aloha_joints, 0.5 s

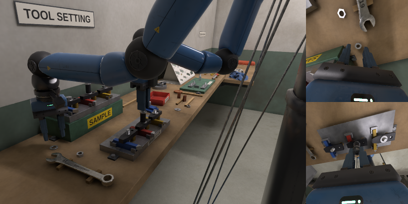R joints -43 8 102 0 -110 -135, 370 55 125, 0 0 -100, -4 -100 0, 18. L joints 6 25 65 0 -89 -36, 583 265 56, 0 0 -100, 51 86 0, 38. Torso joints 826. Base. Camera 50 645 375, 41 -85 -33, -90 -44 3
[0.100, 0.439, 1.126, 0.005, -1.562, -0.631, 0.41, -0.750, 0.133, 1.782, 0.000, -1.912, -2.357, 0.19, 0.826, 0.000, 0.000, 0.000]

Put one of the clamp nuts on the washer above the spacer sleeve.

[0.099, 0.441, 1.123, 0.005, -1.561, -0.630, 0.41, -0.749, 0.137, 1.773, -0.003, -1.908, -1.251, 0.11, 0.826, 0.000, 0.000, 0.000]
